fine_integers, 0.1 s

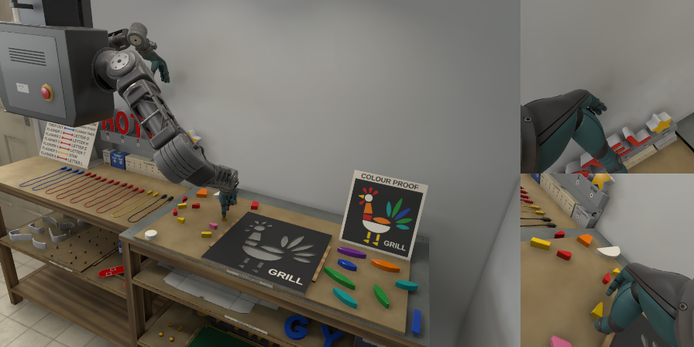R 327 -419 55, 1 -1 -100, 95 32 1, 30, tips 15 15 125, 15 78 126, 6 44 74, -10 41 66. L 541 62 481, 0 0 -100, -100 0 0, 96, tips 15 12 123, 21 -106 124, 4 -106 125, -13 -107 122. Base. Camera -759 -1003 737, 85 35 -38, 41 -91 7
32685,-41889,5464,18270,25381,-35,3028,1478,1545,12478,1468,7783,12572,607,4362,7438,-1005,4062,6620,54051,6156,48122,22217,-22210,-3,9600,1512,1199,12309,2106,-10570,12422,400,-10624,12529,-1251,-10687,12156,0,0,0

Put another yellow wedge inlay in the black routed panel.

32608,-41928,5294,18299,25398,-42,3021,1487,1546,12479,1459,7787,12569,576,4379,7402,-1009,4089,6541,54071,6106,48135,22217,-22209,-2,9600,1512,1199,12309,2106,-10570,12422,400,-10624,12529,-1251,-10687,12156,6,2,-1
